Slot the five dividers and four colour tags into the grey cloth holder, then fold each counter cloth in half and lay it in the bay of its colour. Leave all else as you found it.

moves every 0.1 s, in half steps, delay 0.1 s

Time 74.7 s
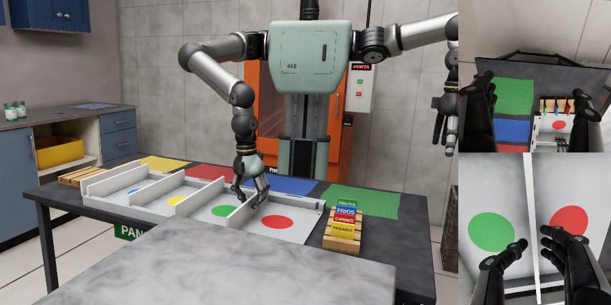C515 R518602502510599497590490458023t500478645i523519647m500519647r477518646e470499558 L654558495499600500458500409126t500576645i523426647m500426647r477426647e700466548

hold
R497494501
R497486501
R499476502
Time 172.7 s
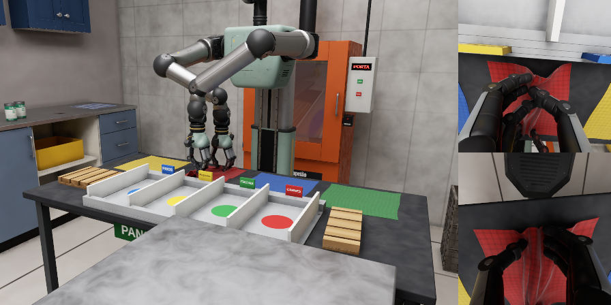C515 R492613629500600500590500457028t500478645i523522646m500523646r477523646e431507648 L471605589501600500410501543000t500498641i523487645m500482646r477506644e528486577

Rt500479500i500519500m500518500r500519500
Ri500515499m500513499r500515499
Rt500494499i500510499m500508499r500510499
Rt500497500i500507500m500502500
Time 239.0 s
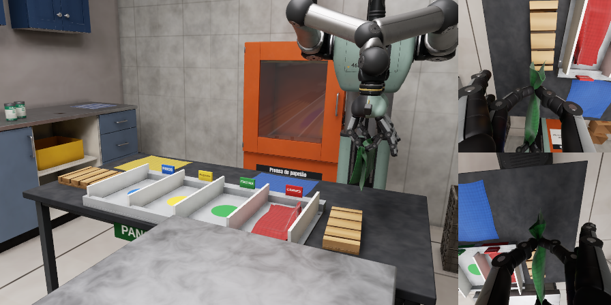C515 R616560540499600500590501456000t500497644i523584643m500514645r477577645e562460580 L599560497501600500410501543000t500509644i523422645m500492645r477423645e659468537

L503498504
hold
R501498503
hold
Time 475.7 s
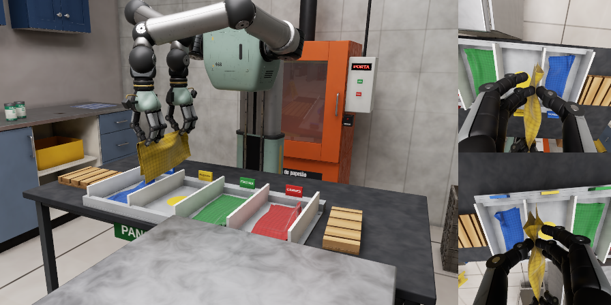C515 R457559557498600500590502457000t500490644i523520647m500508644r477520647e415459609 L439560515500600500410500543000t500511643i523480647m500494644r477480646e508466536

hold
hold
hold
hold
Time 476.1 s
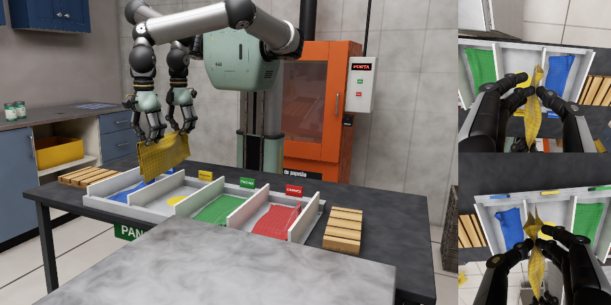C515 R457559557498600500590502457000t500490644i523520647m500508644r477520647e415459609 L439560515500600500410500543000t500511643i523480647m500494644r477480646e508466536

hold
R501504503 L502502501
R500510500 L502506501
R501518498 L503514499
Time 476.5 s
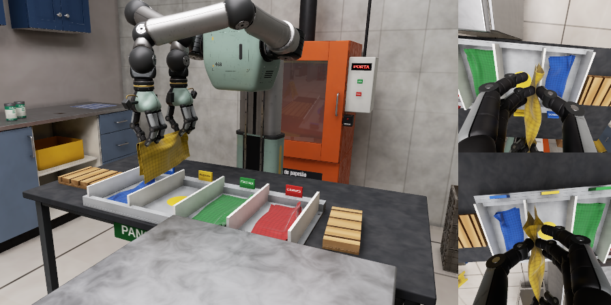C515 R457560557498600500590502457000t500490644i523520647m500508644r477520647e415459609 L439561515500600500410500543000t500511643i523480647m500494644r477480646e508466536

R502522496 L502518496
R502526496 L502522496
R501526498 L501522498
R501526498 L503522499
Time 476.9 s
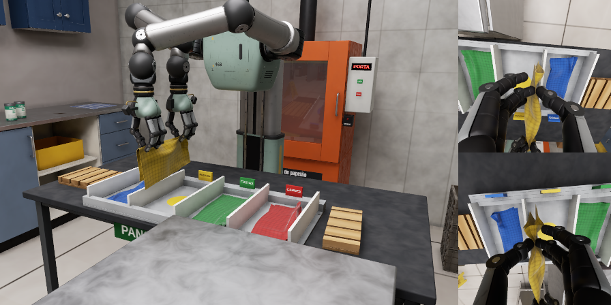C515 R457565556498600501590502457000t500490644i523520647m500508644r477520647e416462608 L439565514501600500410500543000t500511643i523480647m500494644r477480646e507468536

R501526498 L503522499
R501526498 L501522498
R501526498 L501522498
R499526502 L502522501
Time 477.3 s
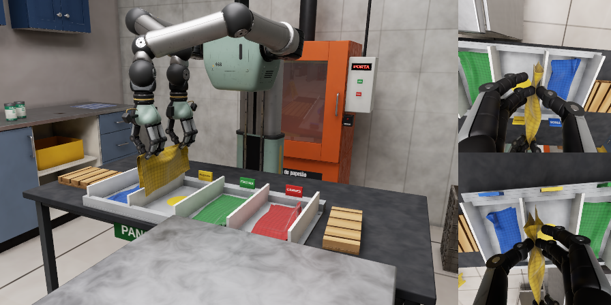C515 R457571555498600500590502457000t500490644i523520647m500508644r477520647e416466606 L439571513501600500410500543000t500511643i523480647m500494644r477480646e506472536

R498526504 L500522504
R498526504 L497522505
R497526505 L497520505
R493526505 L496520505
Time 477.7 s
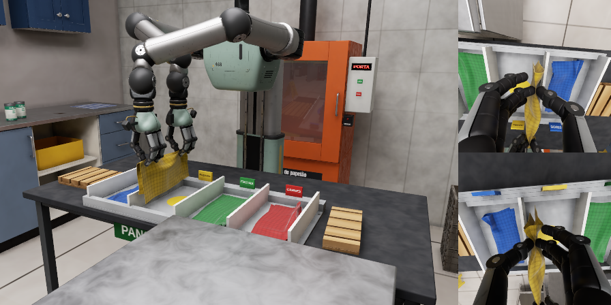C515 R457577555499600500590501457000t500490644i523520647m500508644r477520647e416471605 L439576513501600500410500543000t500511643i523480647m500494644r477480646e505475536

R490524506 L495520506
R492518507e495508502 L495514506
R496510505e497504501 L497508505
R498504504e500500500
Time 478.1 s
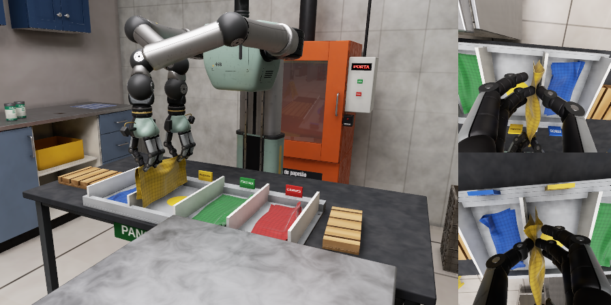C515 R455582556499600500590501457000t500490644i523520647m500508644r477520647e415474605 L438580514501600500410500543000t500511643i523480647m500494644r477480646e503478537

Re500500500
hold
hold
hold
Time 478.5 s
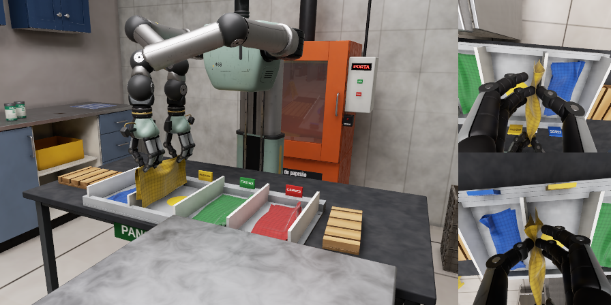C515 R455583556499600500590501457000t500490644i523520647m500508644r477520647e415473605 L438580514501600500410500543000t500511643i523480647m500494644r477480646e503479537

hold
hold
L502498505
hold
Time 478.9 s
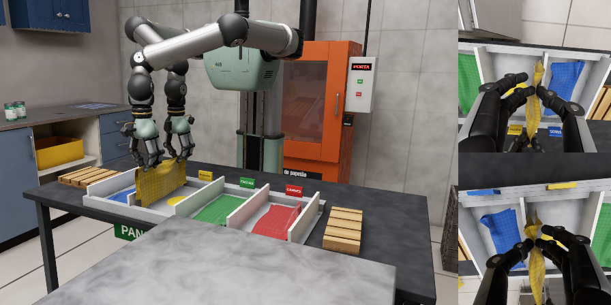C515 R455583556499600500590501457000t500490644i523520647m500508644r477520647e415473605 L438580514501600500410500543000t500511643i523480647m500494644r477480646e503479537

hold
hold
hold
hold
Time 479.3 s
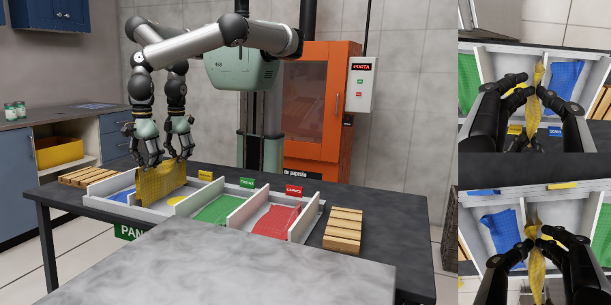C515 R455583556499600500590501457000t500490644i523520647m500508644r477520647e415473605 L437580514501600500410500543000t500511643i523480647m500494644r477480646e503479537

hold
hold
hold
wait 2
R498502504 L501502503
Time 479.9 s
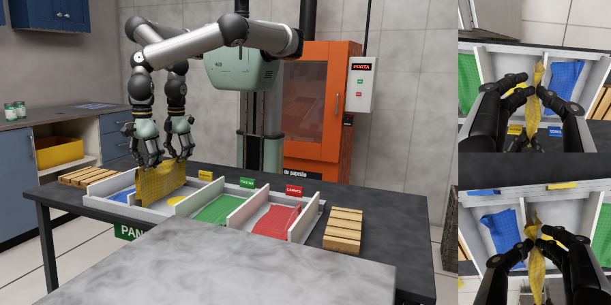C515 R455583556499600500590501457000t500490644i523520647m500508644r477520647e415473605 L437580514501600500410500543000t500511643i523480647m500494644r477480646e503479537

R498506504 L498504504
R496508505 L497506505
R498508504 L498508504
R504508500 L504508500
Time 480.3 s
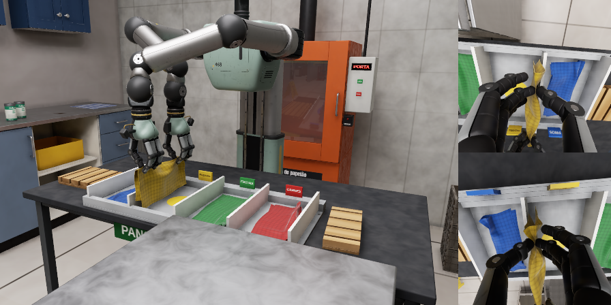C515 R454584556499600500590501457000t500490644i523520647m500508644r477520647e415474605 L437582515501600500410501543000t500511643i523480647m500494644r477480646e502479538

R511508496 L512508497
R515508496 L516510494
R517510497 L516510494
R515510496 L515510496
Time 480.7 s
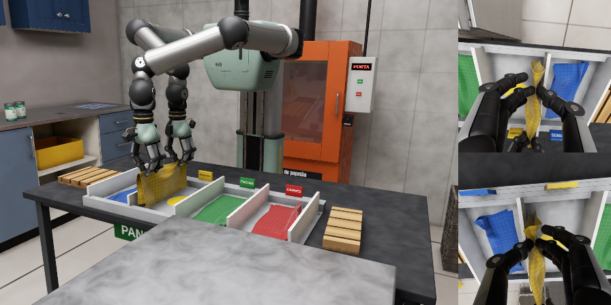C515 R456586555499600500590501457000t500490644i523520647m500508644r477520647e417476604 L439584513501600500410500543000t500511643i523480647m500494644r477480646e503481537

R512508494 L514510498
R508504497 L510506498
hold
hold
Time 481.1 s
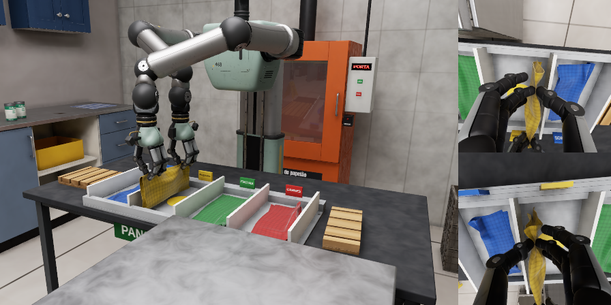C515 R458588554499600500590501457000t500490644i523520647m500508644r477520647e419478602 L441586512501600500410500543000t500511643i523480647m500494644r477480646e505482535

hold
hold
hold
L503498504
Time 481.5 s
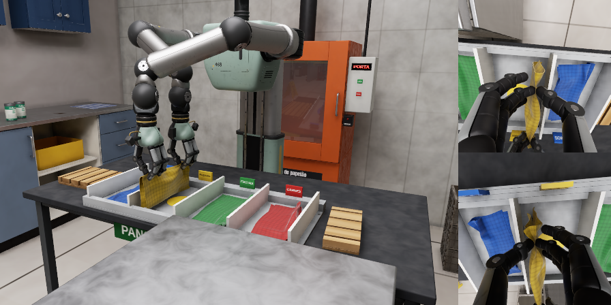C515 R458588554499600500590501457000t500490644i523520647m500508644r477520647e419478602 L441586512501600500410500543000t500511643i523480647m500494644r477480646e505482535

hold
hold
hold
hold
R498492504501500503500 L501500503
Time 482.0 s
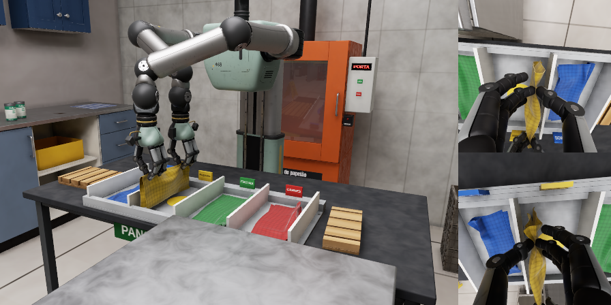C515 R458588554499600500590501457000t500490644i523520647m500508644r477520647e419478602 L441586512501600500410500543000t500511643i523480647m500494644r477480646e505482535

R495486506504500506500 L498500504
R491488509504500506500 L497500505
R487494509504500506500 L497500507
R486498511504500506500 L497502507
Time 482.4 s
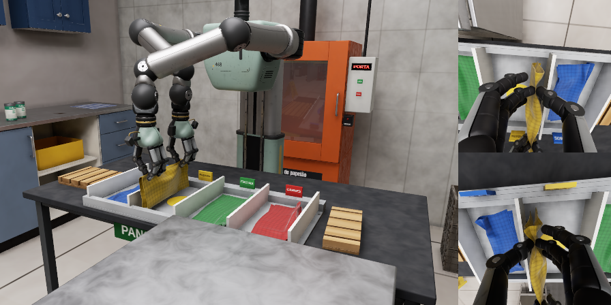C515 R457586555495600502590506457000t500490644i523520647m500508644r477520647e420476602 L441586513501600500410500543000t500511643i523480647m500494644r477480646e505482535

R487500509502500505500 L497502507
R487500509502500505500 L497500507
R489500510502500505500 L497500507
R497504507 L499504506
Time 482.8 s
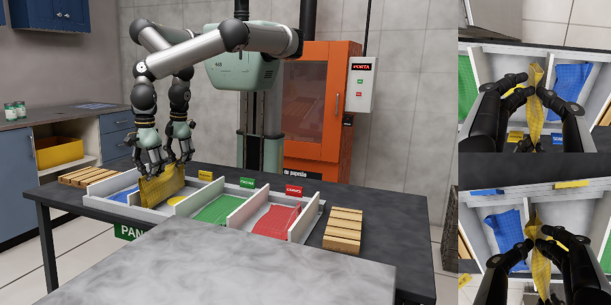C515 R453586557491599504590510457000t500490644i523520647m500508644r477520647e420476601 L439587514501600500410500543000t500511643i523480647m500494644r477480646e503483536

R503508504 L501508503
R510508498 L506508501
R514506494 L510506498
R517506493498500499500 L513506495
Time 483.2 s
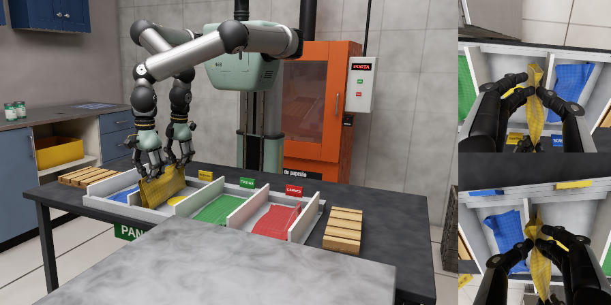C515 R454588556490599505590511457000t500490644i523520647m500508644r477520647e421477601 L440589514501600500410501543000t500511643i523480647m500494644r477480646e503484536

R518504495499500497500 L515506496
R518504495499500497500 L514504498
R516504494 L512504497
R516504494499500497500 L512504497
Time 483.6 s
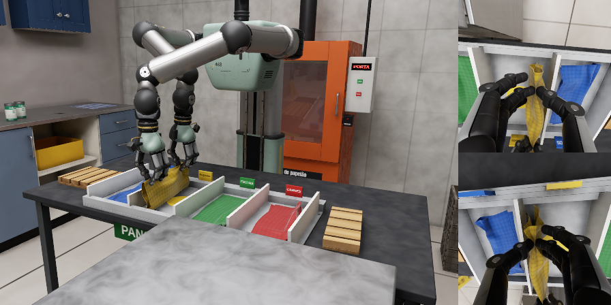C515 R458590555491600504590510457000t500490644i523520647m500508644r477520647e424479599 L442590512500600500410500543000t500511643i523480647m500494644r477480646e505484535

R516504494 L512506497
R510502498498500499500
hold
hold
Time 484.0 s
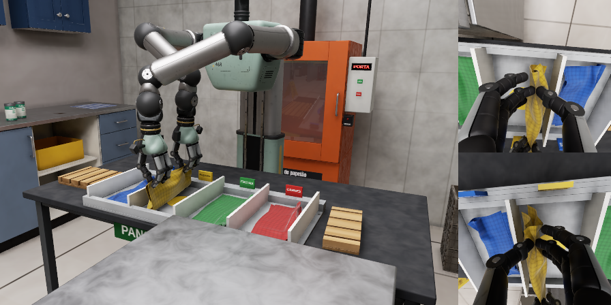C515 R460591553492600504590508457000t500490644i523520647m500508644r477520647e425480598 L444592511501600500410500543000t500511643i523480647m500494644r477480646e507485534

R499498502
R502500501 L503498504
R507504499497500496500 L506504501498500499500
R513508495495500491500 L508512497497500496500
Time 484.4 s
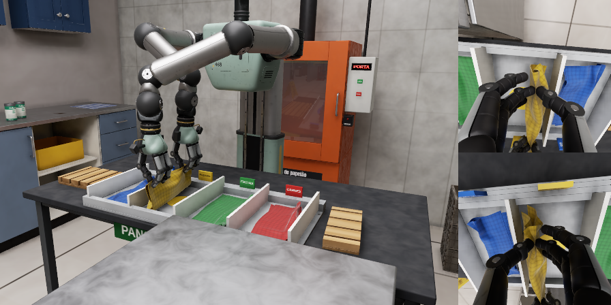C515 R461591553493600503590508457000t500490644i523520647m500508644r477520647e425480598 L444592512501600500410501543000t500511643i523480647m500494644r477480646e507485534

R516510494494500488500e494508504 L511516496498500495500
R514512494495502491500e493508501 L510516498497500496500
R514512494495502491500 L510516498497500496500
R517512493494500490500 L512516497497500496500
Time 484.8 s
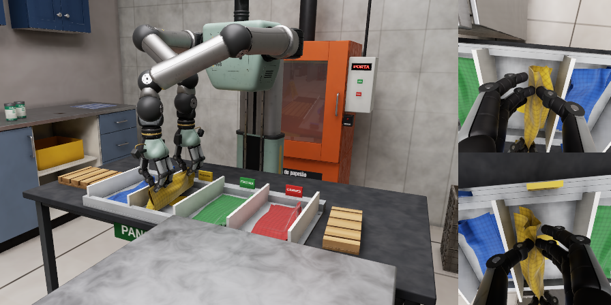C515 R464594551500600500590500456000t500490644i523520647m500508644r477520647e424482599 L446596510504600498410504543000t500511643i523480647m500494644r477480646e506486535

R517514493494500490500 L512514494497500496500
R518518495494500488500 L512516494498500495500
R516518494494500488500 L511516496496500494500e484528515
R514518494494500490500 L513516495496500494500e489530513
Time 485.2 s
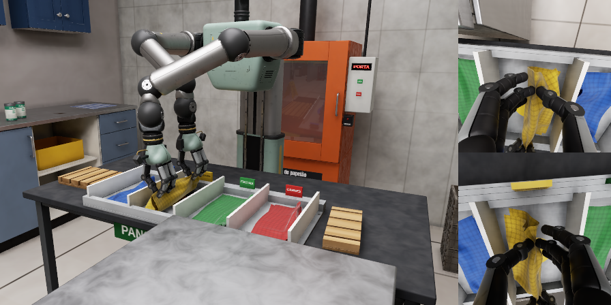C515 R468597549508600496590491457000t500490644i523520647m500508644r477520647e422486600 L449600509507600497410508543000t500511643i523480647m500494644r477480646e504489536

R516518494494500490500 L515518496496500494500
R516516494494500488500 L513516495
R511510496 L508508497497500496500
L504500500
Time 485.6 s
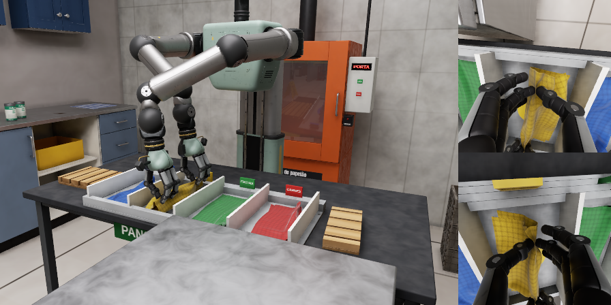C515 R471601547516598492589482457000t500490644i523520647m500508645r477520647e420491601 L451603507511599495410512543000t500511643i523480647m500494644r477480646e503494537

R501500503498500499500
L503498504
hold
hold
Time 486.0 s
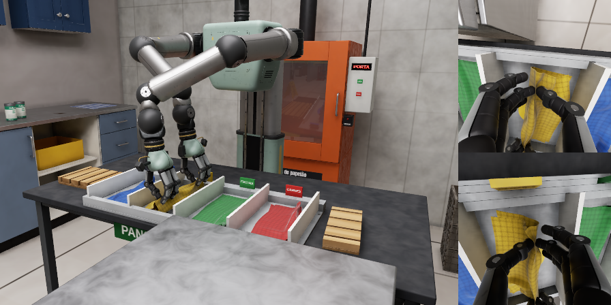C515 R472602547516598492589482457000t500490644i523520647m500508645r477520647e419491602 L451604507512599494411513543000t500511643i523480647m500494644r477480646e502494538

hold
R499498502
R498498504
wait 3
R504504500499500497500 L506504501
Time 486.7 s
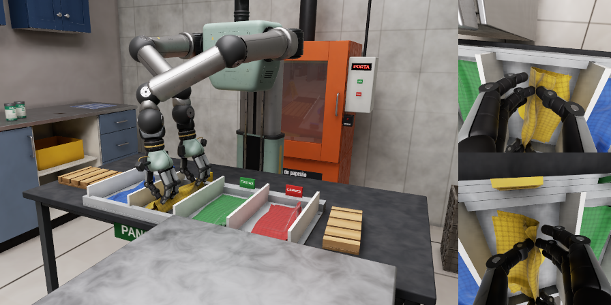C515 R471602547516598492589482457000t500490644i523520647m500508645r477520647e419491602 L451604507512599494411513543000t500511643i523480647m500494644r477480646e502494538

R507510499498500495500 L512508497
R507514499496500494500 L515510496
R507512499495500493500 L513510495
R509512500496500494500 L512512497499500497500e498524508
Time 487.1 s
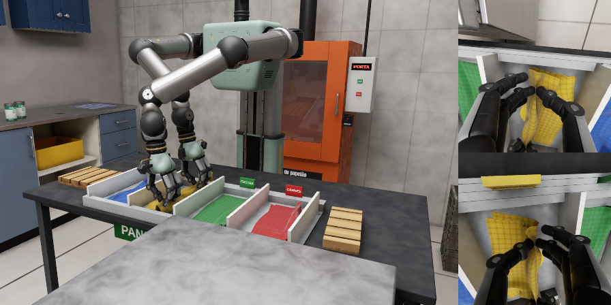C515 R473604547520597490588477458000t500490644i523520647m500508645r477520647e418494602 L453606506512599494411513543000t500511643i523480647m500494644r477480646e503495537

R509512500496500494500 L512510499e497526507
R507512499496500494500 L509510500e495520506
R504512500 L510512498e495516506
R506514501497500496500 L508514502e497516507
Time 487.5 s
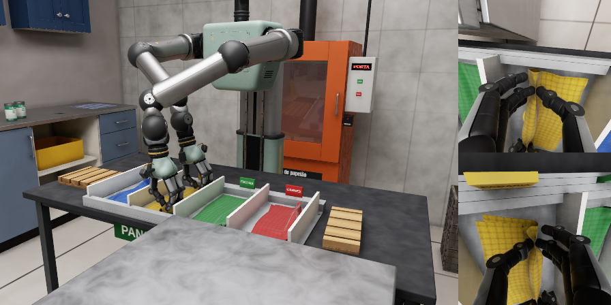C515 R474607546525596488587472458000t500491644i523520647m500508645r477520647e417497604 L455609505513599494411514543000t500511643i523480647m500494644r477480646e504498537

R506512501497500496500 L506510501
R504506500 L504506502
R502500501
hold
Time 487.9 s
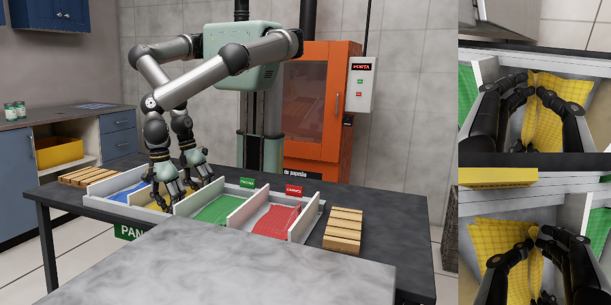C515 R476609546526596487586471459000t500491644i523520647m500508645r477520647e417499604 L456611505513599494411514543000t500511643i523480647m500494644r477480646e504500537

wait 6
Rt500497500m500500501
Rt500493501m500506501
hold
hold
Rm500506501
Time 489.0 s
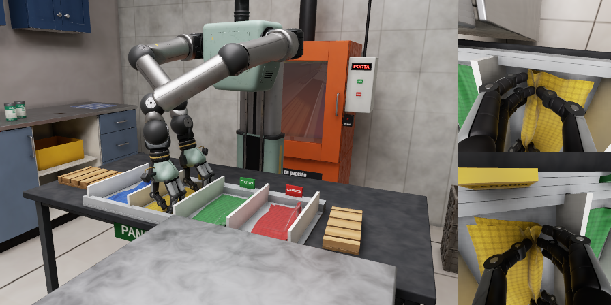C515 R475609546526596487586471459008t500486644i523520647m500512645r477520647e417499604 L456611505513599494411514543000t500511643i523480647m500494644r477480646e504500537

Rm500507501
Rm500507501
Rm500506501
hold
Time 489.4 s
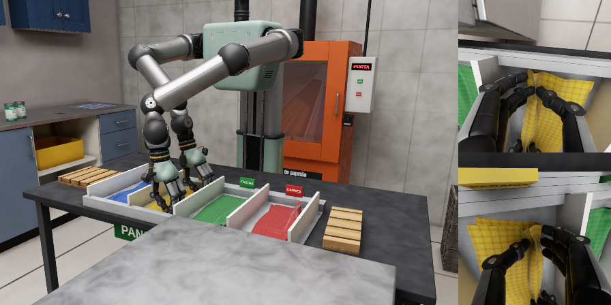C515 R475609546526596487586471459017t500484644i523520647m500519646r477520647e417499604 L456611505513599494411514543000t500511643i523480647m500494644r477480646e504500537

hold
hold
Lt500508502m500495501
hold
hold
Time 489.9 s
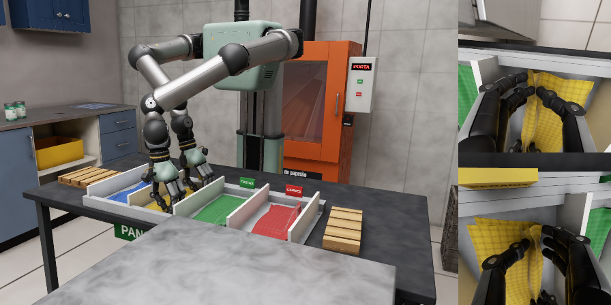C515 R475609546526596487586471459020t500484645i523520647m500522647r477520647e417499604 L456611505513599494411514543000t500512643i523480647m500494645r477480646e504500537

Lt500505501m500494501
Lm500494500
Lm500494500
Lm500494501
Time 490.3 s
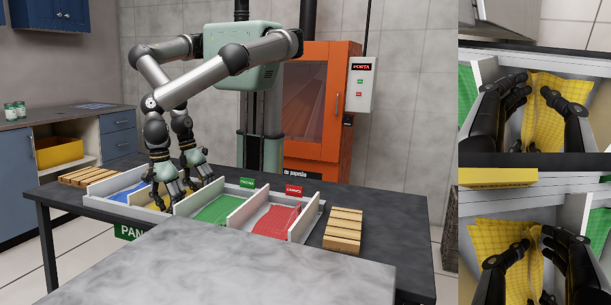C515 R475609546526596487586471459020t500484645i523520647m500522647r477520647e417499604 L456611505513599494411514543014t500519645i523480647m500487646r477480646e504500537

Lm500493501
Lm500493501
hold
Lm500498500
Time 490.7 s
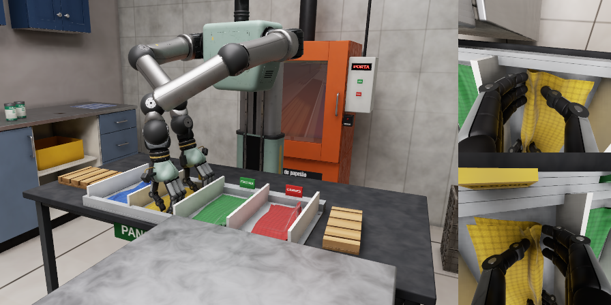C515 R475609546526596487586471459020t500484645i523520647m500522647r477520647e417499604 L456611505513599494411514543022t500519645i523480647m500479646r477480646e504500537

hold
R499496502 L503494504
R499482502 L503480504
R499466502 L501466503
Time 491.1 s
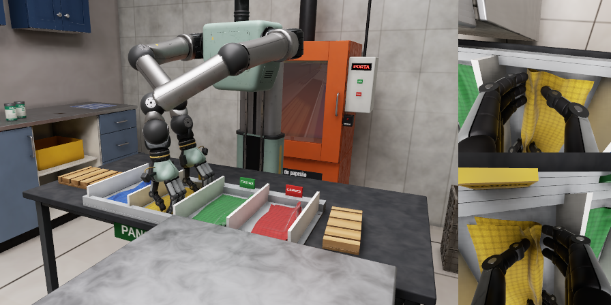C515 R475609546526596487586471459020t500484645i523520647m500522647r477520647e417499604 L456610505513599494411514543024t500519645i523480647m500478646r477480646e504500537

R499460502 L501460503
R500462504 L503460504
R499462502e496474500 L501460503
R499460502e496470500 L501460503
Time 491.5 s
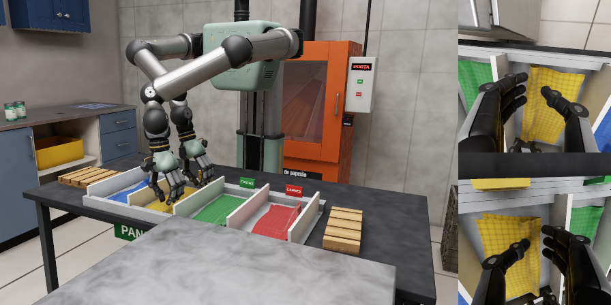C515 R475601546526596487586471459020t500484645i523520647m500522647r477520647e415495605 L456602505513599494411514543024t500519645i523480647m500478646r477480646e506494535

R497458507504500506500 L499458506501500503500
R495458511507500512500 L496458509504500506500
R496456509509500518500 L494456508505500509500
R496460509509500518500 L498458508505500509500
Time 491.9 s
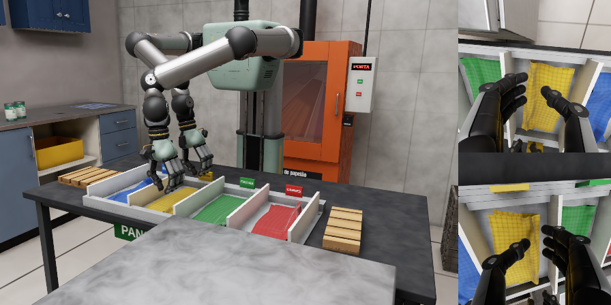C515 R474592547520597490588478458020t500484645i523520647m500522647r477520647e415487604 L455593506510599495410511543024t500519645i523480647m500478646r477480646e509488532

R496460509509500518500 L497458507503500508500
R493462510509500518500 L494460508504500506500
R495474506 L497474507503500504500
R500490504503500504500
